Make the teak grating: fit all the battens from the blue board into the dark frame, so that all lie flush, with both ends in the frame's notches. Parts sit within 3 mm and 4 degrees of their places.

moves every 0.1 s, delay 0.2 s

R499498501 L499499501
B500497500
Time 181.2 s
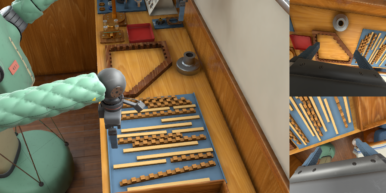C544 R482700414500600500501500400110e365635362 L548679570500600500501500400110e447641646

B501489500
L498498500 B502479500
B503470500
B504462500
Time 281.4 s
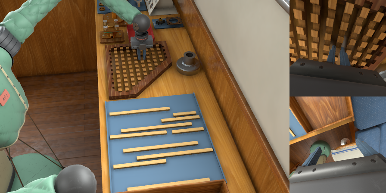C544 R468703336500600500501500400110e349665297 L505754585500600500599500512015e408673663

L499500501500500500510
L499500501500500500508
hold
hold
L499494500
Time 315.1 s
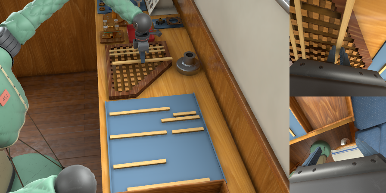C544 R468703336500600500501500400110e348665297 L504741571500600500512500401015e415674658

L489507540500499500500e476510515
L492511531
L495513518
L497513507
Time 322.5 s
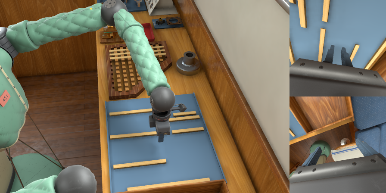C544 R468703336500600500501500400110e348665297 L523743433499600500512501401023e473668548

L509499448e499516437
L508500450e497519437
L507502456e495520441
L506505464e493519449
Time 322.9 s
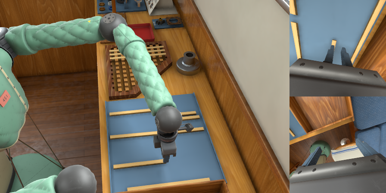C544 R468703336500600500501500400110e348664297 L526743412499600500512501401023e472673523

L505507474e494520458
L502509486e496518472
L500508495
L500503500
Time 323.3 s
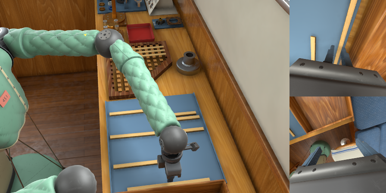C544 R468703336500600500501500400110e348664297 L528748396499600500512501401023e469678509

hold
L499498501
hold
hold
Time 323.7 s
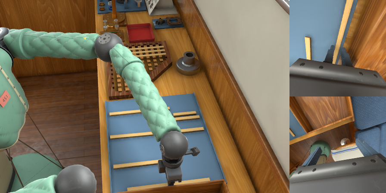C544 R468703336500600500501500400110e348664297 L528749396500600500512500401023e469679508

hold
hold
hold
L498497502
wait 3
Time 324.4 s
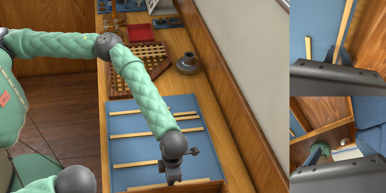C544 R468703336500600500501500400110e348664297 L528748396500600500512500401023e469678509

L499503501
L498508501
L498511501
L499510502
L499508502
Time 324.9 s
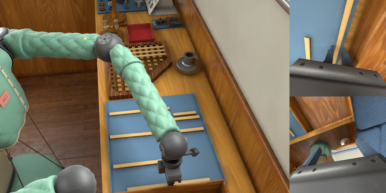C544 R468703336500600500501500400110e348664297 L528751396500600500512500401023e470680509

L499504501
L499501501
hold
L499498501499500500477
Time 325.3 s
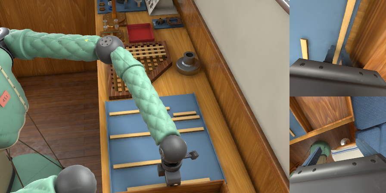C544 R468703336500600500501500400110e348664297 L528755396500600500512500401023e470682509

hold
hold
hold
L498497501
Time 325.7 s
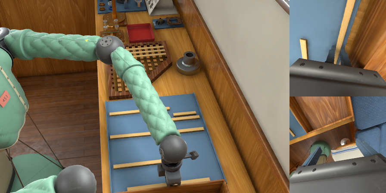C544 R468703336500600500501500400110e348664297 L528755396500600499512500401015e470682509

L498490501
L499482503e497496490
L498475509
L495472518
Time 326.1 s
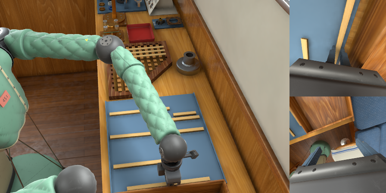C544 R468703336500600500501500400110e348664297 L528751396500600500512500401015e470680510

L493476532
L491481545e505488538
L490489550e504490542
L489493552e503493544
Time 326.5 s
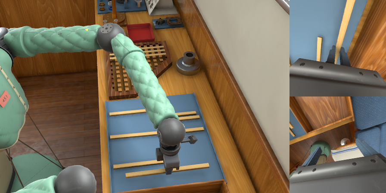C544 R468703336500600500501500400110e348664297 L526741412500600499512499401015e472672525

L489497552e501496545
L489498553
L489499554
L490499553e496499543
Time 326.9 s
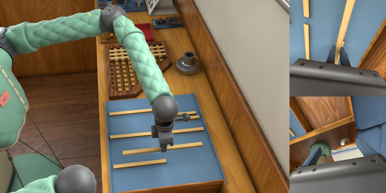C544 R468703336500600500501500400110e348665297 L522740435500600499512499401015e472667549

L489499554
L489499552
L490499553501500500500e491501542
L490498552e489499540
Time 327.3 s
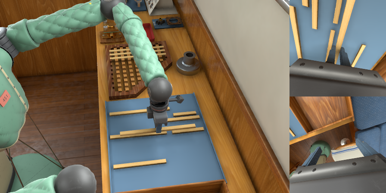C544 R468703336500600500501500400110e348665297 L519741456500600499512499401015e470665572

L489498554e487501542
L489499554e486504542
L489499552e485504540
L489498553e483504540
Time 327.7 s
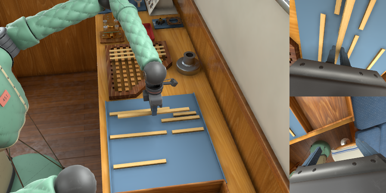C544 R468703336500600500501500400110e348665297 L516741479500600500512500401015e463664593

L490498552e481504539
L490498553e479505539
L489499552e479506537
L489499553e477505536
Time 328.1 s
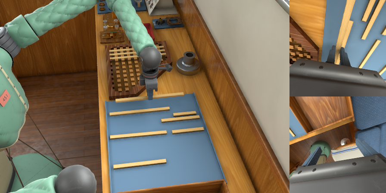C544 R468703336500600500501500400110e348665297 L512740502500600500512500401015e454664613

L490499552e476507535
L490499551e475509534
L490498553e473507533
L489498552e472508532
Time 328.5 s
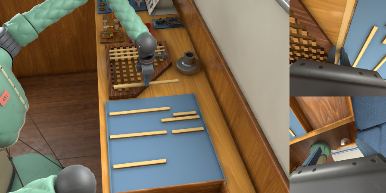C544 R468703336500600500501500400110e348665297 L508741528500600500512500401015e442667632

L489499553e471510531
L490500552e471511529
L490499554e469510528
L490499553e469510526
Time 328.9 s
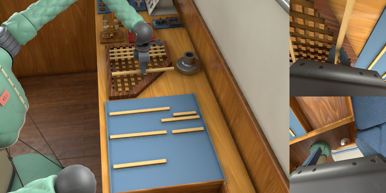C544 R468703336500600500501500400110e348665297 L505741551500600500512500401015e428670648

L490501550e471512523
L490505549e472513521
L491508541e478512516
L493511533e483511512
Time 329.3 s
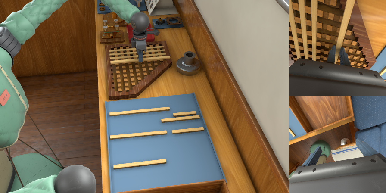C544 R468703336500600500501500400110e348665297 L502742571500600500512500401015e413675660

L496513519e494509505
L498513507e501506501
L499507502
hold
